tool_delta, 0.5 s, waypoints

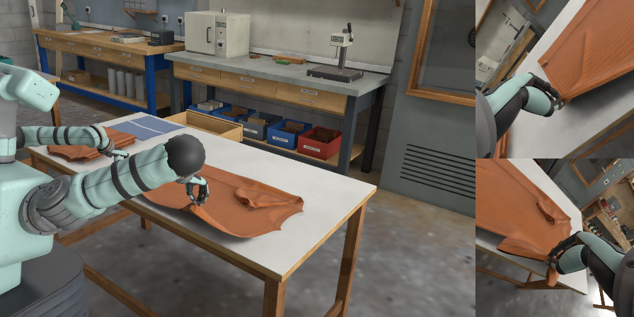R -111 649 1127, -2 100 -1, 80 2 61, 0, tips 14 39 102, 18 49 106, 2 43 103. L -435 713 1471, 1 100 2, -60 2 -80, 0, tips 15 -38 102, 18 -49 105, 3 -43 102. Base. Camera 1575, 1 40 92, 100 -3 0

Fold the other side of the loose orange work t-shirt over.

R519566460510499485500t504529481i498474486m502492496 L500470487489500500500t503473483i499525487m502506496 B500500500
